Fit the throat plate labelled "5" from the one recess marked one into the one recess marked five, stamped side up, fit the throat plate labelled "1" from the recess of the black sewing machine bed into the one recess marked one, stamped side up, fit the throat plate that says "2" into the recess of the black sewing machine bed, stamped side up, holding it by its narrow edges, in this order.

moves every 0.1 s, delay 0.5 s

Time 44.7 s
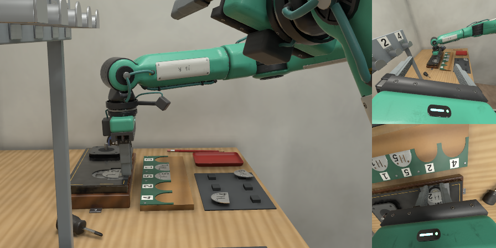C512 R465574479504600501508500400030e549511513 L508497376458515589587536535110e572570308

hold
R501501499
R501502498
R500502498
R499500499
R497500499
R493500499
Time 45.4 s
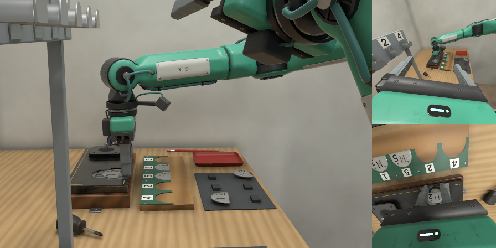C512 R465574479504600501508500400030e549511513 L508497376458515589587536535110e572570308

R489500498
R487500498
R487500499500500501500
R489500499
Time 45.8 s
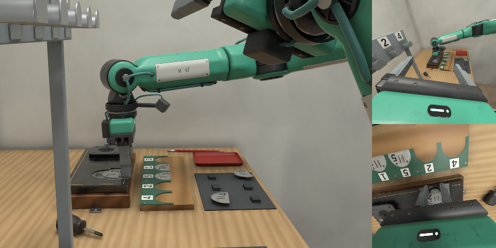C512 R465574479505600501508500400030e548511512 L509497376458515589587536535110e572570308

R493500499
R496500499
hold
hold
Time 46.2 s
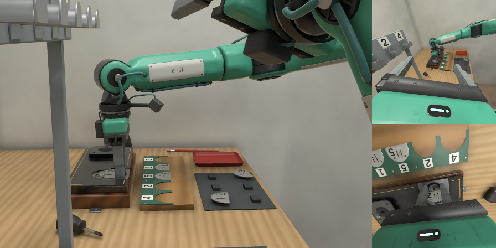C512 R460574478505600500508500400030e545511507 L509497376458515589587536535110e572570308

hold
hold
hold
hold
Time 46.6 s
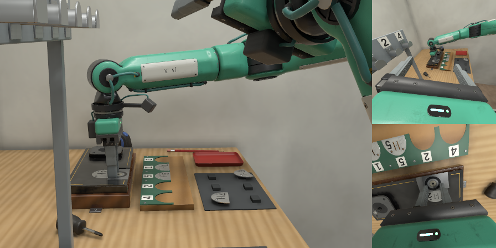C512 R458574478505600500508500400030e543511505 L509497376458515589587536535110e572570308

hold
R503498500
R507496500
R508492500
R506486499500500502500
R505479499500500505500
R507473499501500508540
R511467498502500512540
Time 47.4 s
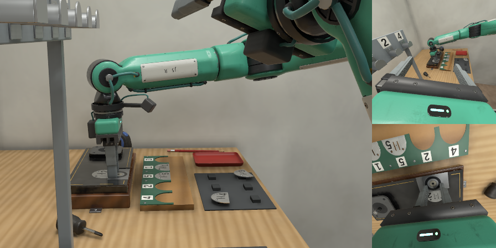C512 R458574478505600500508500400030e544510507 L508497376458515589587536535110e572570308

R515464497503500517540
R518462497504499521540
R519463496504499523537
R517469496503500521500
